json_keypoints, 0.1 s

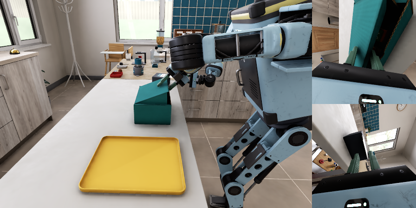R 388 -393 70, 99 -13 0, 0 -1 100, 28. L 466 28 138, 70 8 -71, -70 -9 -71, 38. Base. Camera 386 850 430, 12 -90 -42, -99 -14 1
{"right": {"points": [269.2, -377.3, 69.4, 388.2, -393.2, 45.6, 388.0, -393.6, 93.9]}, "left": {"points": [382.2, 18.4, 222.8, 446.0, 25.4, 117.4, 486.8, 30.7, 158.4]}, "base": [0.0, 0.0, 0.000]}

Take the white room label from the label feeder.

{"right": {"points": [273.9, -377.9, 69.9, 392.9, -394.4, 46.1, 392.7, -394.8, 94.4]}, "left": {"points": [383.8, 18.8, 224.3, 445.3, 25.3, 117.7, 486.0, 30.8, 156.4]}}
